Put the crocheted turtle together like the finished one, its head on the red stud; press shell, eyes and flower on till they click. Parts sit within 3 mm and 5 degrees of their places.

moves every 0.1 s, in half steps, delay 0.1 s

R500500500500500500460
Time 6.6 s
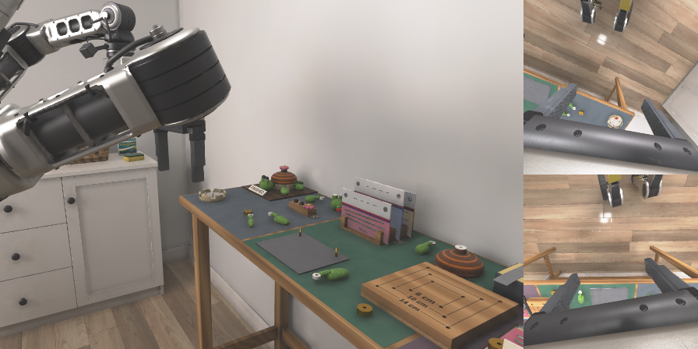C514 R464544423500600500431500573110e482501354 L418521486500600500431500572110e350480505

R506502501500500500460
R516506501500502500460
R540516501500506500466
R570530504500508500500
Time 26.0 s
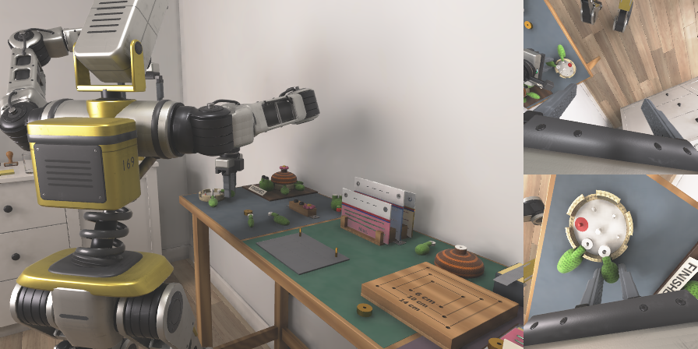C514 R474593553501600500534500594026e526518508 L407521551500600500401500515110e341480525

R500516500
R500514500
hold
hold
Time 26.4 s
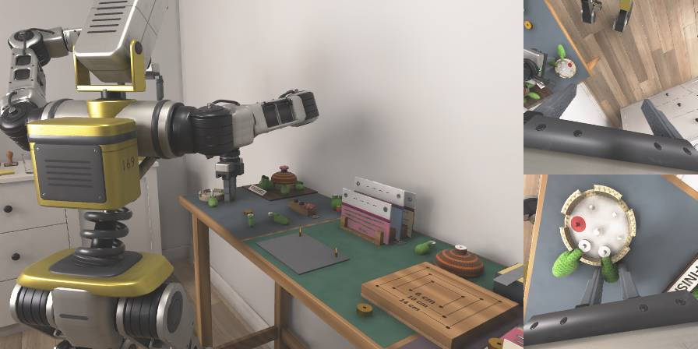C514 R474597553501600500534500594026e526519509 L407521551500600500401500515110e341480525

hold
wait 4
R500500500500500500513
hold
hold
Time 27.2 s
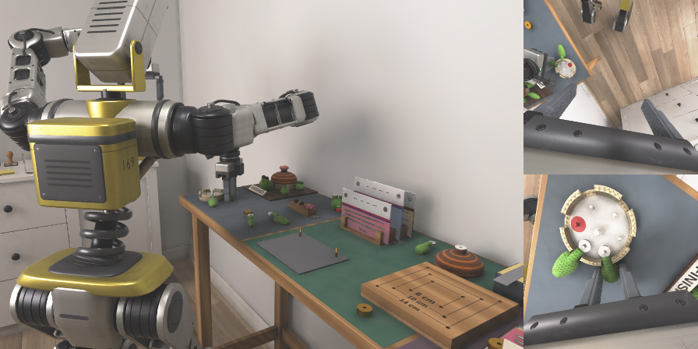C514 R474597553501600500534500594040e526519509 L407521551500600500401500515110e341480525

hold
R500498500
R500494500
R505480496500504500500
R513460488500508500500
